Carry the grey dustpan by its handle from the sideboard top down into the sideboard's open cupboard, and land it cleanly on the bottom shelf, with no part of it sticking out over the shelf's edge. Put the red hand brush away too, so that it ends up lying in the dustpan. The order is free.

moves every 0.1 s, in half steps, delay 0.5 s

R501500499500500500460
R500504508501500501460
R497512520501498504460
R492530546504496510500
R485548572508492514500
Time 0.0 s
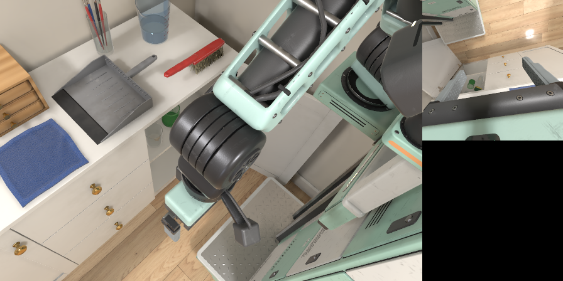C560 R505626288500600500431500428110e558525339

R483562596511488517468
R482566606512486519500
R480568613511484520500
R480566613512484519500
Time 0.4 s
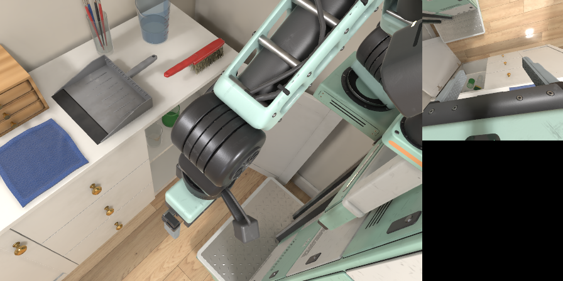C560 R504629291498600501432499427096e559525340

R480566615512482519500
R481564614512480516500
R483560616512478513500
R481558617512476513500
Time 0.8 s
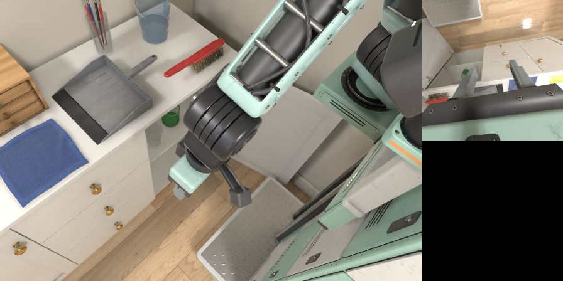C560 R501641310486599507438497421064e559524342

R483556618514474512500
R483554618515472510500
R484552620515470507500
R484546620515468505500
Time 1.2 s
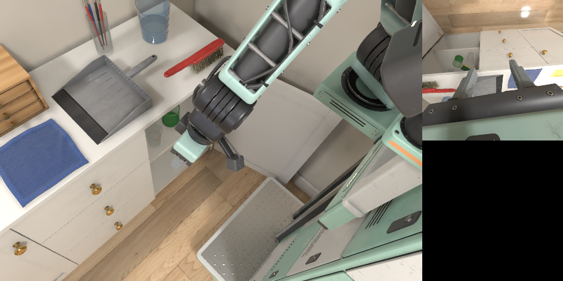C560 R497653332474596512449497414064e556526342

R485542624514466503500
R487538623513462505500e431578483
R491536624510460505500
R494534624507458504500
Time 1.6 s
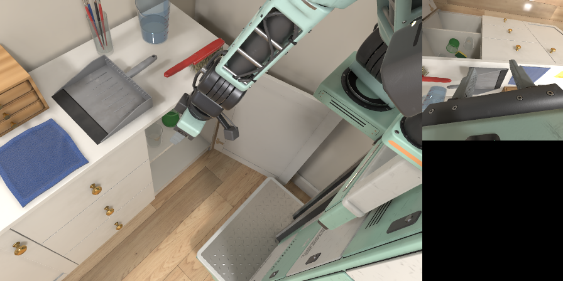C560 R494664354466593515466502406064e550533333

R498530623503456503500
R502528622498452504500e420568595
R507524623496448504500e426564617
R511522622494448503500e438562633
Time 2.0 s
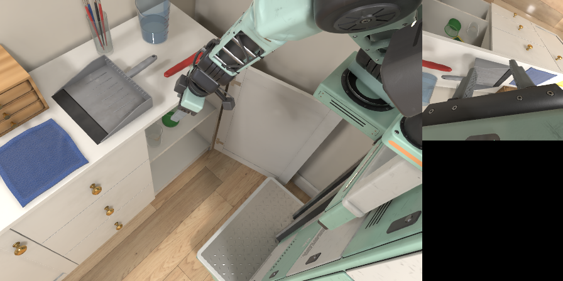C560 R492672378461591513489509401064e538548328

R514518622493446504500e452556647
R518516621490444504500e466556656
R521512615489444503500e480556651
R524508612487444501500e493558650
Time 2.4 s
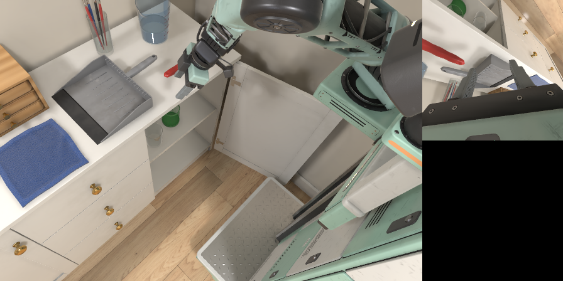C560 R492678401457590500519509402064e523560345

R523506594489452503500e502550622
R519502567491466503500
R512500536496480501500
hold
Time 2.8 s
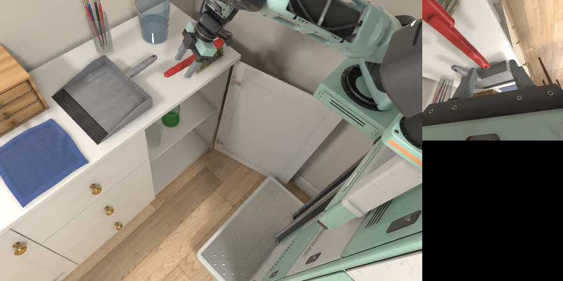C560 R494681423459589479552505415064e516571373

hold
hold
hold
hold
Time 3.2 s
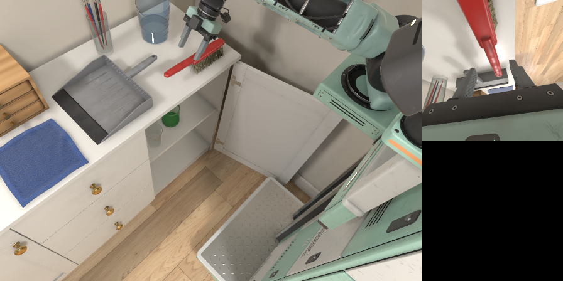C560 R498682438465587464572500430064e516578391

hold
R499496496
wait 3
R499508496500500500488
R496520490
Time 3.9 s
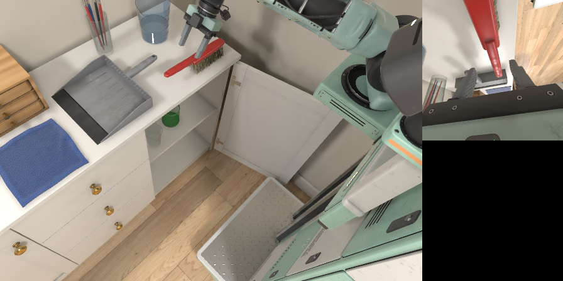C560 R498682438465587464572500431064e516579392

R489542480
R484556474
R481562471
R485556476500502500500
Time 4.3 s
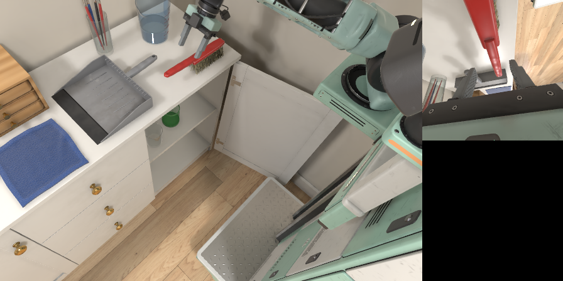C560 R498682438465587464572500431064e516579391

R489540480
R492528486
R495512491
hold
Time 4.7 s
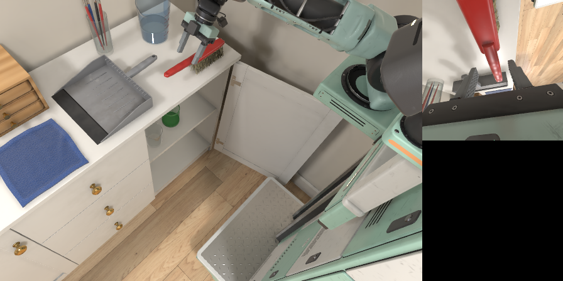C560 R495690434466587464572500431052e515585390

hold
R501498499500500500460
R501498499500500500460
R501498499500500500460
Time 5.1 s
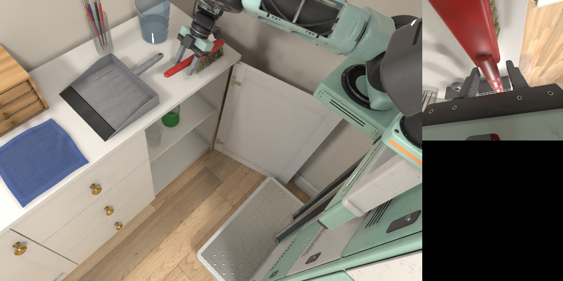C560 R493698431465587464572500430052e514589390

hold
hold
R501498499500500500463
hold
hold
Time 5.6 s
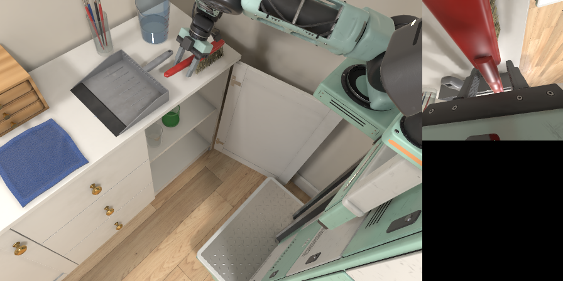C560 R493698431465587464572500430052e514589390

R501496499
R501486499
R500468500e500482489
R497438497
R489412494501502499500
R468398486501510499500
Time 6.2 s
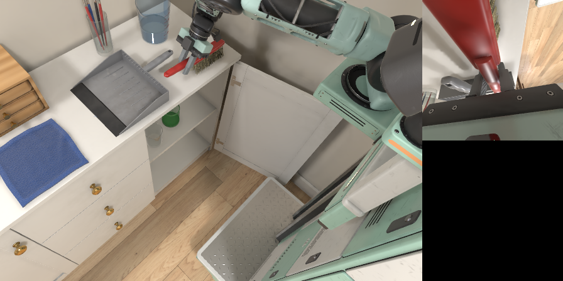C560 R493698431465587464572500430022e514589390

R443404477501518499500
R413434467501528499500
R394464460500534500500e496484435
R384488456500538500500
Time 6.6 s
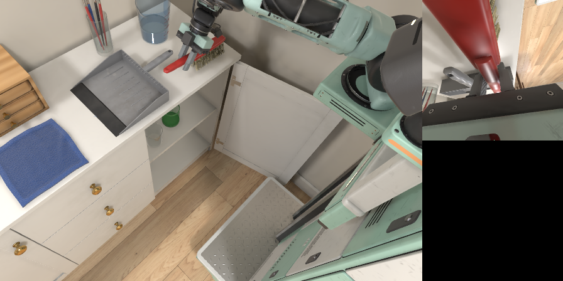C560 R492689431465586464571500430022e514582387

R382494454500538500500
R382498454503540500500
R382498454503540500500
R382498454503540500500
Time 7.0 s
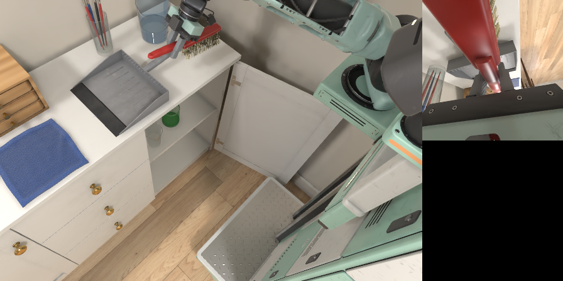C560 R478676426460587470559499419022e515573377

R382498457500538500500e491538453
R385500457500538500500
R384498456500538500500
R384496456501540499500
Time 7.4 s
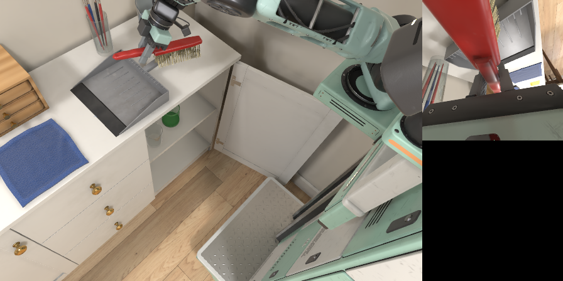C560 R455676417454587481537500407022e514575366

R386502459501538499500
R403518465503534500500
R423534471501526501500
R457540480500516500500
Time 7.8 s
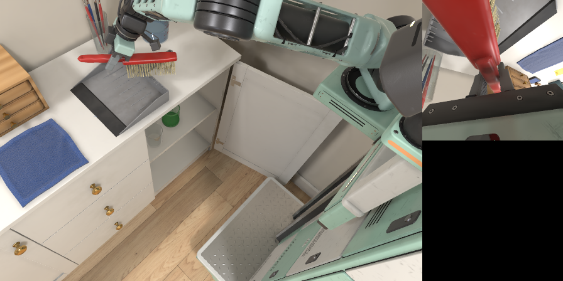C560 R433676410451587493513499401022e512583359

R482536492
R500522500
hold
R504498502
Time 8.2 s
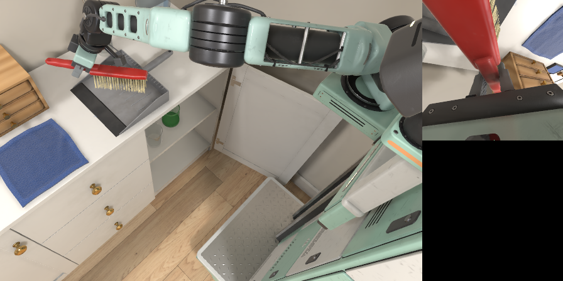C560 R414679402450587505490500400022e510597357

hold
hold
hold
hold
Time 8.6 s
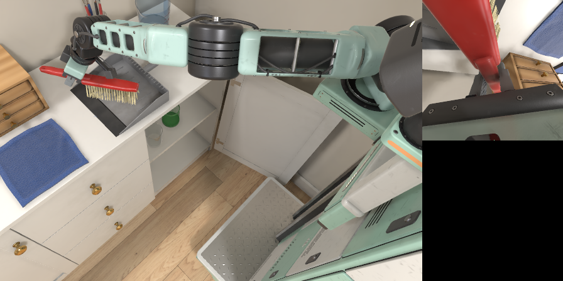C560 R411685401450587506487500401022e510603358

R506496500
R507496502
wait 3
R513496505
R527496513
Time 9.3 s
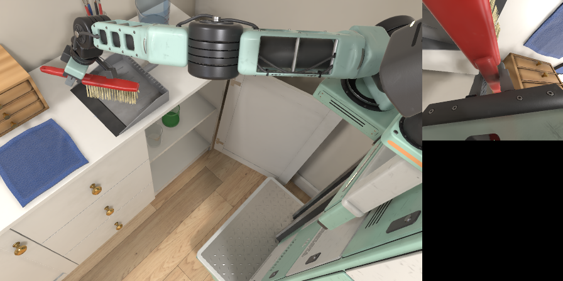C560 R411685402450587506487500401022e510603358

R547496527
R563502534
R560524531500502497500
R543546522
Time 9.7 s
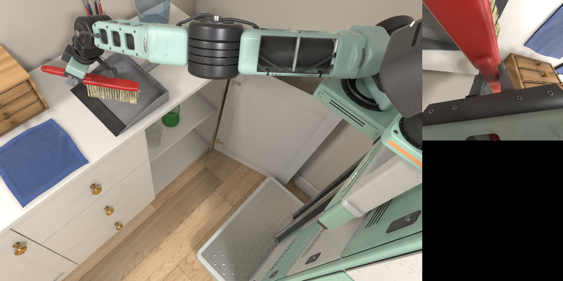C560 R412685402450587506487500401022e510602358

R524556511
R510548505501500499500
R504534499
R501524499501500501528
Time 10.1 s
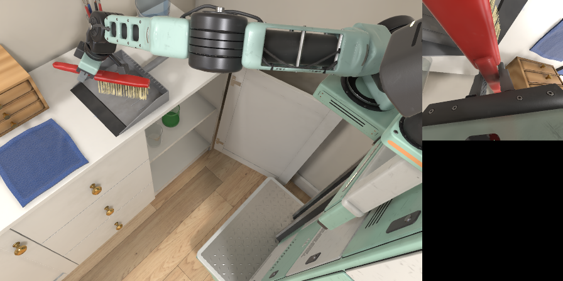C560 R422686408450587506487500401022e510596357

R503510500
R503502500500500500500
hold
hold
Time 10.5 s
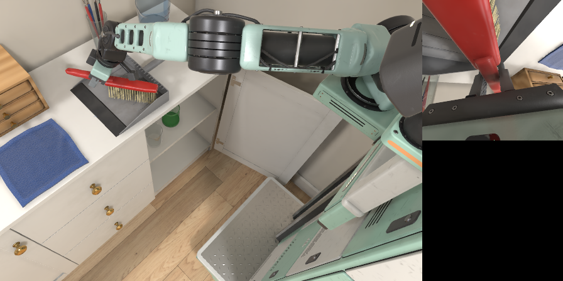C560 R424696409451587507487500401022e510601358

hold
hold
hold
R500498497
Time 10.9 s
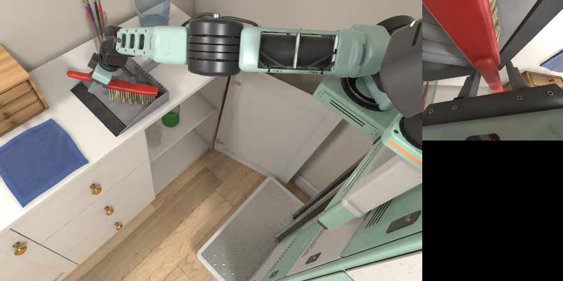C560 R424698409450587507487500401050e510602359

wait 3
R504484499
R509470497
R517440498
R525420501500498500506e508434476
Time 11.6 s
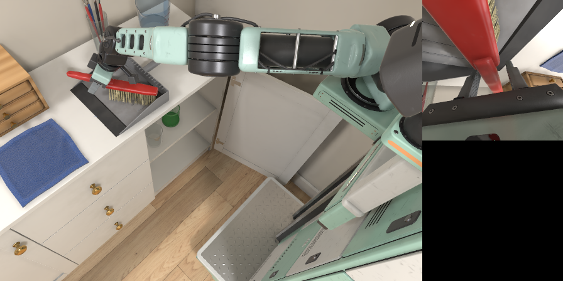C560 R424698409451587507487500401050e510602359

R542414510500486506500e512420483
R556432521500476508500e511424506
R566464534500466511500e508444531
R563490537500462511500
R561510538498460513500
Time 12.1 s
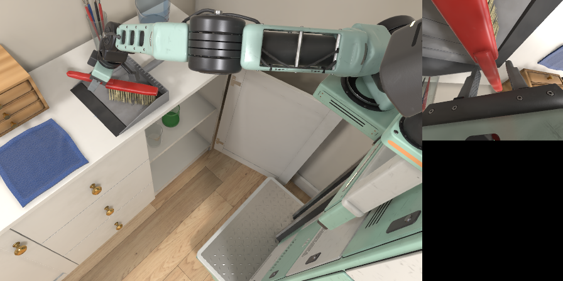C560 R426691409451587507487500401050e510594356

R561510541500460514500
R561512541497458514500
R563512540497458514500
R564514541495458513500
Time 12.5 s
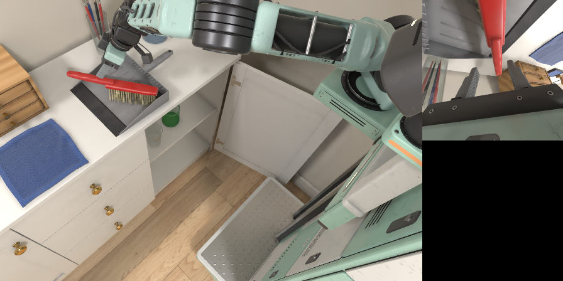C560 R436680414445584498503500400056e512584359

R564514538495460513500e504530576
R565514540494460511500e506536579
R564512536491460511500e511538581
R564510538491460511500e515540582
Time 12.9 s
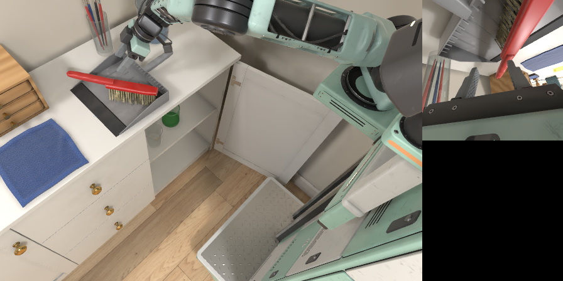C560 R447683421441579482529500404056e512585373

R560510534493462510500
R549508528494470508500
R533504518496480504500
R515502507
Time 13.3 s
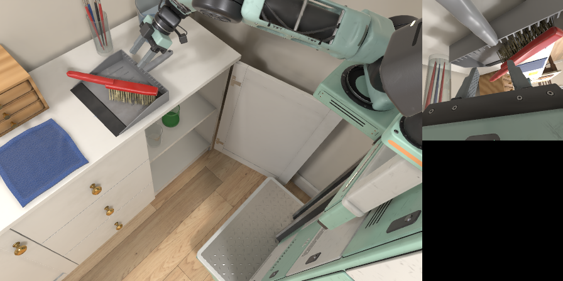C560 R459685429442573464553500415056e513590387

R507500502
hold
hold
hold
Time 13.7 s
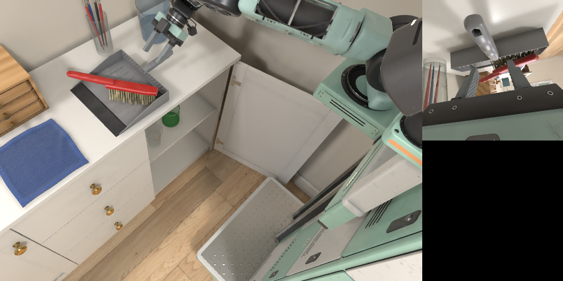C560 R469688435447567448570500429056e516597399

hold
hold
R497498497
hold
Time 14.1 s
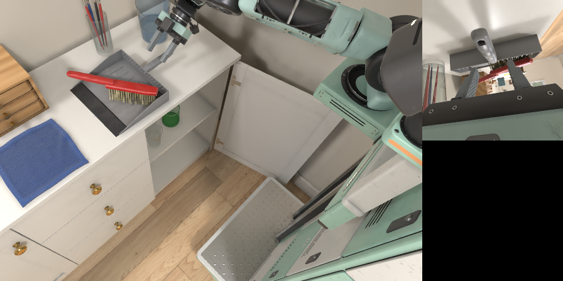C560 R471688436448567447572500430056e516597400

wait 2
R499506496500500500494
R495516491
R486534483
R479546475
R477550473
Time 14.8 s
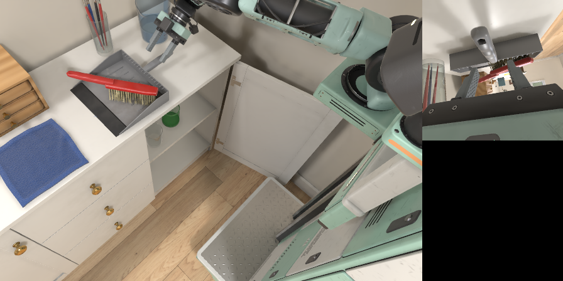C560 R470688435448567447572500430056e516597400

R481546477501500501500
R485532484
R490524487
R493510493
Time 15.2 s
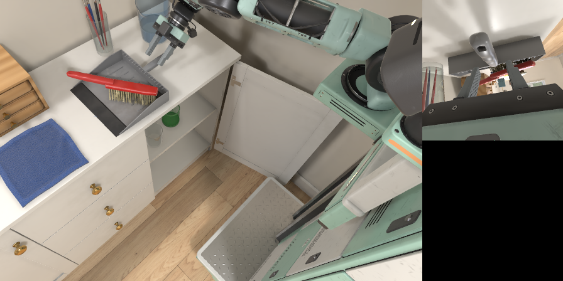C560 R467695432449567446572500431050e515601400

R499504496
hold
R501498499500500500460
R501498499500500500460
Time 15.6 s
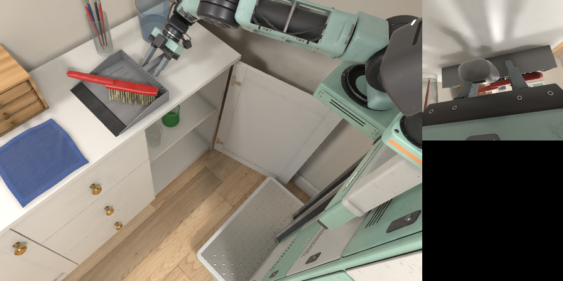C560 R464701430448567447572500431050e515606399

R501498499500500500460
hold
R501498499500500500471
hold
hold
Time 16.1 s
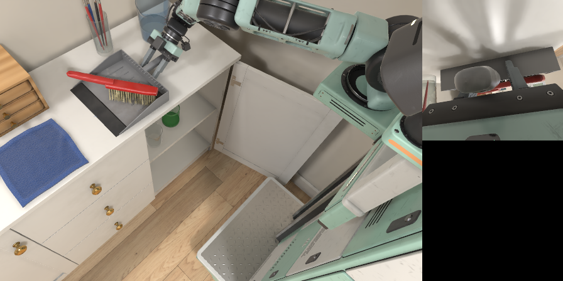C560 R464701429448567447572500431050e515607399

R501492499
R501486499499500501500
R501470499
R499458499496498504500
R497448497494498506500
R500450497494500506500
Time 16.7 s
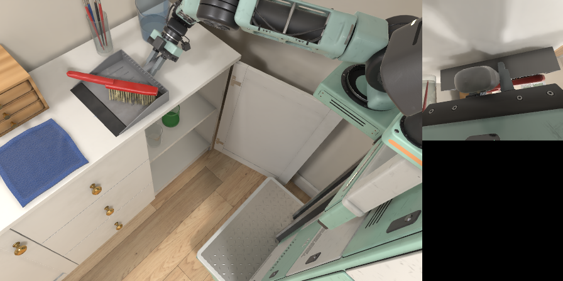C560 R464701429448567447572500430022e515607399

R501456499
R501470499496500504500
R500484497
R500492497494500506500
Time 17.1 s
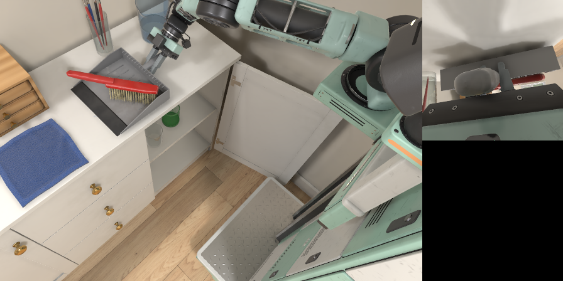C560 R464697429449567446572500431022e515602398

R500494497
hold
hold
hold
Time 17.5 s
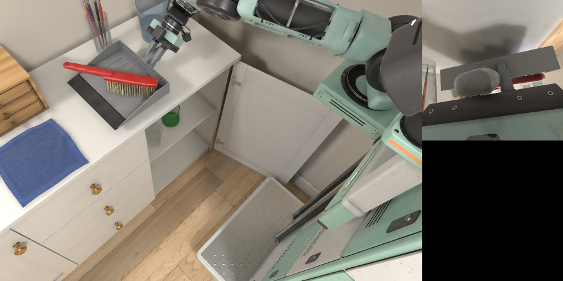C560 R464690429448566446572500431022e515598397

R507494493
R516494485496500504500
R532494473e495490480
R546496462e492486469
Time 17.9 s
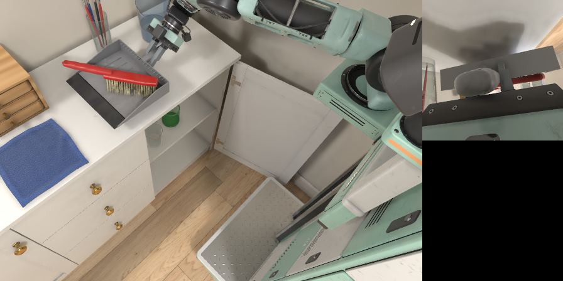C560 R464690429447565445572500431022e515598398

R565498447e491472456
R577498436497502500500
R588498427
R592498426496502501500
R595498423
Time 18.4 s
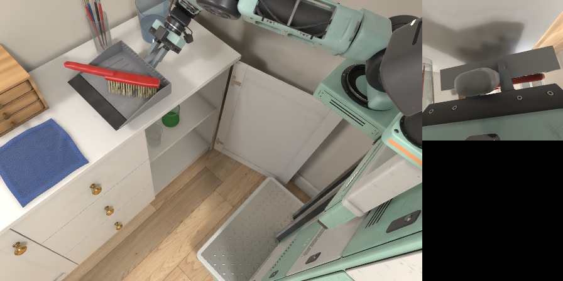C560 R468690426446564445572501431022e514596394

R595500426496502501500e495484466
R595502426496502501500e494494467
R597504428
R597504428497502503500
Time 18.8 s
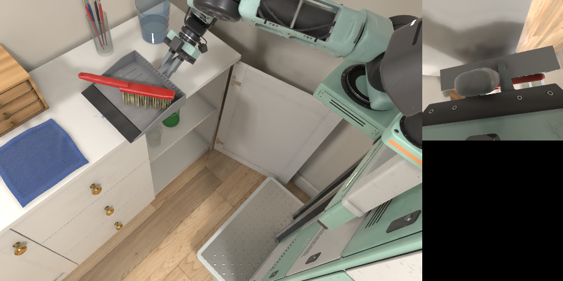C560 R482690415446565446571500430022e513590386

R597506430497504503500e493514484
R598508432e492526488
R594510439496504501500
R583510448
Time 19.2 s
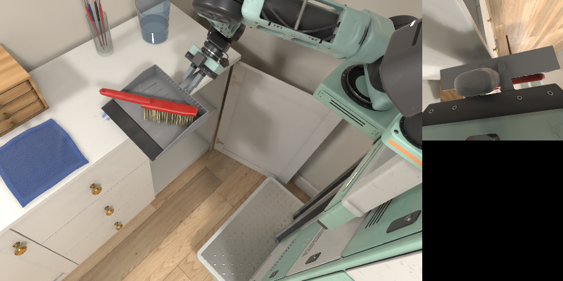C560 R500691401445564446570500429022e512589380

R569510459496504501500
R546506473
R530504482e498510516
R516500491e500500514
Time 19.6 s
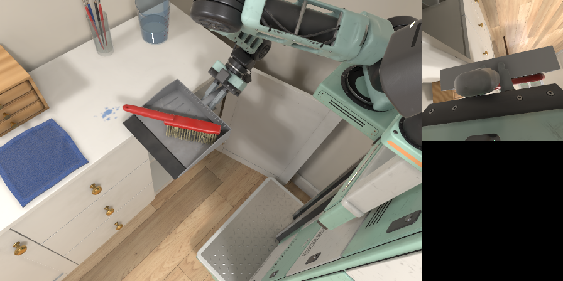C560 R518693388444564448569500427022e511593377

Re501498513
R501494499
hold
hold
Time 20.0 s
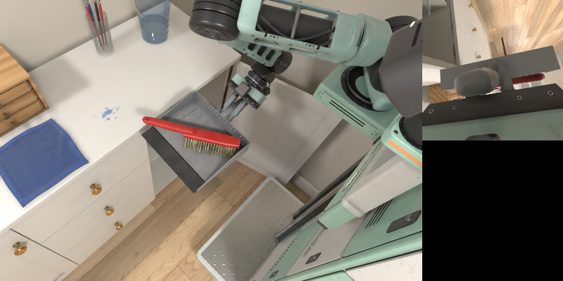C560 R529695381443564449567500426022e511598380

R501498499
R501504499
R501516499e500516500
R500528497e500528497
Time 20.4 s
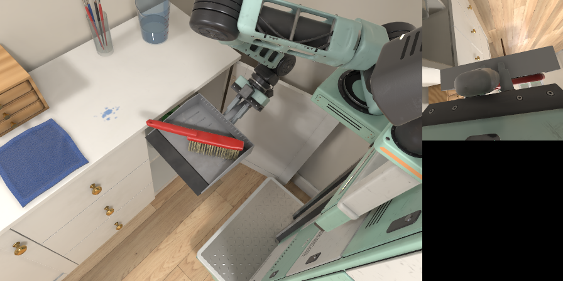C560 R530695381444564448567499426022e511598381

R501538499e500540497
R501544499e501546501
R500554500e501556504
R501562499e500562506
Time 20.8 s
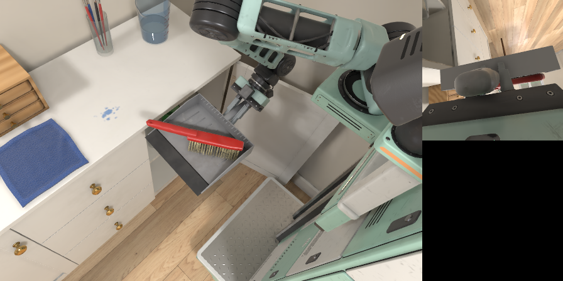C560 R530697381444564448567500426022e511599381

R501564499e500564508
R501556499e501556507
R501552499e500552506
R501550499e500552503
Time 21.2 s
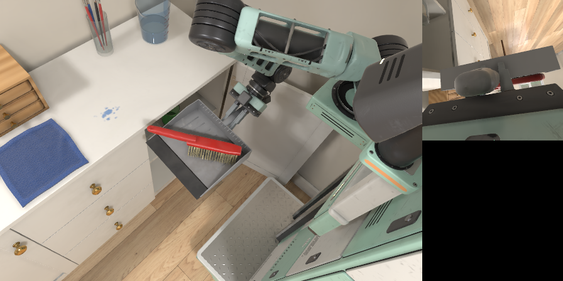C560 R530706381444565448567499426022e511608380

R501548499e500552503
R501546499e500548503
R501548499e501548504
R501548499e501550504
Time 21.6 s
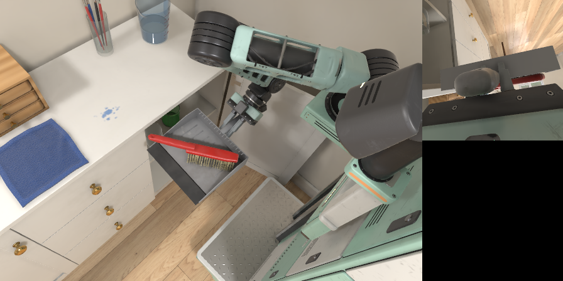C560 R530718381444565449567499426022e511620380

R500548500e501548504
R501548499e501550504
R501548499e501550504
R501548499e500550503
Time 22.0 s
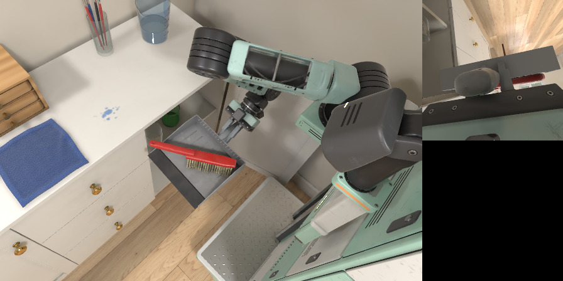C560 R531728381444565448567499426022e511630380

R500550500e500552503
R501552499e501552504
R501552499e501552504
R501548499e501548504
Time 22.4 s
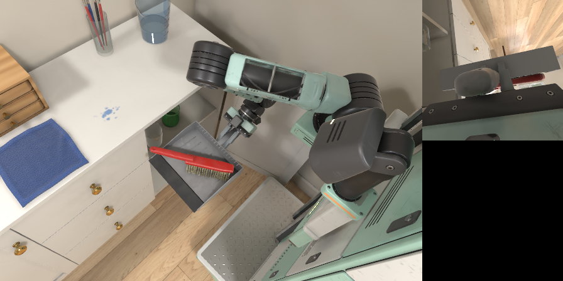C560 R531738381444565448567499426022e511640380

R500542500e501544501
R501534499e503536500
R501524499
R501512499
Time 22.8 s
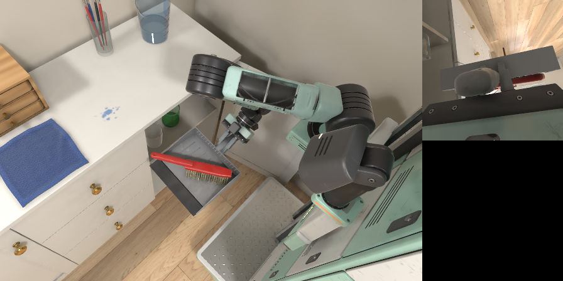C560 R531748381444565449567499426022e511650380

hold
hold
hold
hold
